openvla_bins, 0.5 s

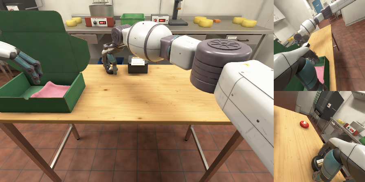R -161 -136 824, -1 79 61, -66 -46 60, 65, tips 21 13 153, 30 99 155, 6 99 155. L -405 -28 447, 0 79 61, -89 27 -36, 95, tips 21 0 153, 30 -115 154, 6 -115 154. Base. Head 0 37. Camera 414, 0 -80 -60

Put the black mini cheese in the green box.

128 126 127 128 128 128 103 128 132 127 128 125 127 128 125 127 128 128 128 128 128 128 202 128 128 128 128 128 128 128 128 128 128 128 128 128 128
